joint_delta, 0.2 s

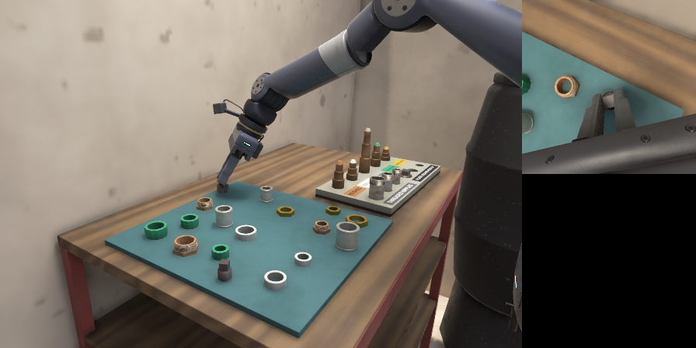R joints 6 70 45 30 49 114, 763 6 876, 36 34 -87, 68 -73 0, 15. Torso joints 530. Base. Camera 204 628 1168, 55 -77 -32, -81 -59 0

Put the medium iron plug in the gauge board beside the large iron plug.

R519444557498497506485 B500500500
